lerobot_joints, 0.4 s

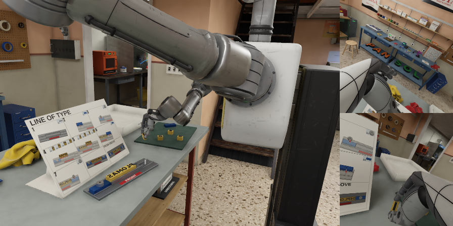R joints 45 58 -86 134 5 -102 139, 531 -245 108, 31 6 -95, 70 -69 18, 13, tips 15 30 134, 16 70 135, 7 48 68, -11 47 60. L joints 97 72 -51 117 -107 78 -49, 582 100 588, 43 -70 -57, -80 -59 11, 104, tips 9 10 133, 25 -112 135, 6 -113 135, -11 -113 131. Torso joints 837. Base. Camera 59 791 542, 30 -91 -27, -94 -33 4
{"right_j1.pos": 45.1, "right_j2.pos": 58.3, "right_j3.pos": -85.9, "right_j4.pos": 133.6, "right_j5.pos": 4.8, "right_j6.pos": -102.2, "right_j7.pos": 138.7, "right_grip.pos": 13, "right_thumb_x.pos": 15.2, "right_thumb_y.pos": 30.1, "right_thumb_z.pos": 134.0, "right_index_x.pos": 16.2, "right_index_y.pos": 70.4, "right_index_z.pos": 135.0, "right_middle_x.pos": 6.8, "right_middle_y.pos": 48.4, "right_middle_z.pos": 67.7, "right_ring_x.pos": -10.8, "right_ring_y.pos": 47.0, "right_ring_z.pos": 60.2, "left_j1.pos": 96.6, "left_j2.pos": 71.5, "left_j3.pos": -50.7, "left_j4.pos": 116.9, "left_j5.pos": -107.4, "left_j6.pos": 78.4, "left_j7.pos": -49.4, "left_grip.pos": 100, "left_thumb_x.pos": 8.8, "left_thumb_y.pos": 9.9, "left_thumb_z.pos": 133.1, "left_index_x.pos": 24.9, "left_index_y.pos": -112.5, "left_index_z.pos": 134.8, "left_middle_x.pos": 6.5, "left_middle_y.pos": -112.5, "left_middle_z.pos": 135.3, "left_ring_x.pos": -11.4, "left_ring_y.pos": -113.3, "left_ring_z.pos": 131.3, "t1.pos": 837.5, "forward.pos": 0.0, "left.pos": 0.0, "turn_left.pos": 0.0}

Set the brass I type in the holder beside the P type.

{"right_j1.pos": 46.4, "right_j2.pos": 52.2, "right_j3.pos": -88.9, "right_j4.pos": 135.0, "right_j5.pos": 1.5, "right_j6.pos": -89.2, "right_j7.pos": 133.8, "right_grip.pos": 0, "right_thumb_x.pos": 16.2, "right_thumb_y.pos": 49.1, "right_thumb_z.pos": 128.0, "right_index_x.pos": 19.3, "right_index_y.pos": 50.5, "right_index_z.pos": 128.1, "right_middle_x.pos": 6.7, "right_middle_y.pos": 47.7, "right_middle_z.pos": 68.2, "right_ring_x.pos": -10.8, "right_ring_y.pos": 46.3, "right_ring_z.pos": 60.6, "left_j1.pos": 96.7, "left_j2.pos": 71.5, "left_j3.pos": -50.7, "left_j4.pos": 116.8, "left_j5.pos": -107.3, "left_j6.pos": 78.4, "left_j7.pos": -49.5, "left_grip.pos": 100, "left_thumb_x.pos": 8.8, "left_thumb_y.pos": 9.9, "left_thumb_z.pos": 133.1, "left_index_x.pos": 24.9, "left_index_y.pos": -112.5, "left_index_z.pos": 134.8, "left_middle_x.pos": 6.5, "left_middle_y.pos": -112.5, "left_middle_z.pos": 135.3, "left_ring_x.pos": -11.4, "left_ring_y.pos": -113.3, "left_ring_z.pos": 131.3, "t1.pos": 836.4, "forward.pos": 0.0, "left.pos": 0.0, "turn_left.pos": 0.0}
